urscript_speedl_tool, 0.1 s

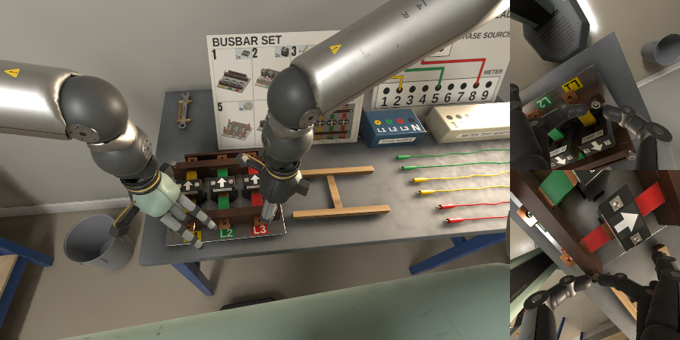R 47 521 253, -1 100 -1, 44 1 90, 7, tips 0 -14 129, 23 86 141, 0 11 131, -23 89 140. L -189 514 225, 0 100 0, -88 -1 48, 19, tips 0 20 129, 23 -103 129, 0 -18 130, -23 -103 129. Base. Head -9 56. Camera 592, 0 83 56, 100 0 0

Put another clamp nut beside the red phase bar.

speedl(in_tool([-0.008, 0.009, 0.000, -0.01, 0.02, 2.22]), a=5) # right
rq_move(255) # right
set_thumb([0.000, 0.000, 0.000]) # right
set_index([0.000, -0.028, 0.015]) # right
set_middle([0.000, 0.000, 0.000]) # right
set_ring([0.000, -0.025, 0.008]) # right
speedl(in_tool([-0.001, 0.002, 0.033, 0.00, 0.00, 0.00]), a=5) # left
rq_move(215) # left
set_thumb([0.000, 0.000, 0.000]) # left
set_index([0.000, 0.000, 0.000]) # left
set_middle([0.000, 0.000, 0.000]) # left
set_ring([0.000, 0.000, 0.000]) # left
set_base([0.000, 0.000, 0.00])
set_head([0.00, 0.00])
